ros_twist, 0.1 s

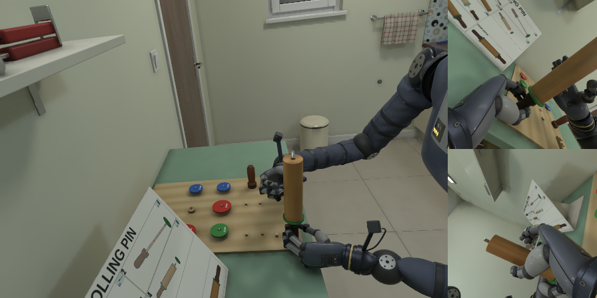R 448 0 194, -51 80 30, 84 54 1, 63, tips 15 8 124, 23 86 126, 6 86 125, -10 41 65, -22 39 59. L 436 18 62, 56 -82 -5, -83 -56 -2, 18, tips 15 -29 124, 24 -62 125, 6 -62 125, -10 -43 56, -22 -42 50. Base. Camera 447 639 629, 21 -87 -45, -98 -17 -11

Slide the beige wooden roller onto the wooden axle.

right_twist: {linear: {x: 0.061, y: -0.068, z: 0.054}, angular: {x: -0.20, y: -0.06, z: -0.09}}
right_gripper: {position: 0.063}
right_thumb: {thumb_x: 0.000, thumb_y: 0.000, thumb_z: 0.000}
right_index: {index_x: 0.000, index_y: 0.000, index_z: 0.000}
right_middle: {middle_x: 0.000, middle_y: 0.000, middle_z: 0.000}
right_ring: {ring_x: 0.000, ring_y: 0.000, ring_z: 0.000}
right_little: {little_x: 0.000, little_y: 0.000, little_z: 0.000}
left_twist: {linear: {x: 0.000, y: 0.000, z: 0.000}, angular: {x: 0.00, y: 0.00, z: 0.00}}
left_gripper: {position: 0.003}
left_thumb: {thumb_x: 0.000, thumb_y: 0.000, thumb_z: 0.000}
left_index: {index_x: 0.000, index_y: 0.000, index_z: 0.000}
left_middle: {middle_x: 0.000, middle_y: 0.000, middle_z: 0.000}
left_ring: {ring_x: 0.000, ring_y: 0.000, ring_z: 0.000}
left_little: {little_x: 0.000, little_y: 0.000, little_z: 0.000}
cmd_vel: {linear: {x: 0.000, y: 0.000}, angular: {z: 0.00}}
